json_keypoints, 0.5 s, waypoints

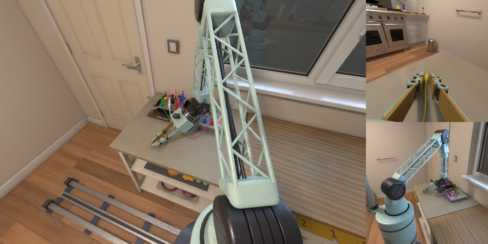R 612 -7 828, 14 81 -57, 98 -17 0, 20. Base. Camera 49 166 1560, 60 -38 -71, -54 -84 0
{"arm": {"points": [595.0, -104.0, 896.5, 592.1, -3.8, 827.7, 631.4, -10.7, 827.5]}, "base": [0.0, 0.0, 0.000]}

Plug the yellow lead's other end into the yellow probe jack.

{"arm": {"points": [594.6, -103.8, 896.4, 602.0, -5.3, 827.5, 621.7, -8.9, 827.4]}, "base": [-0.4, -0.3, 0.000]}
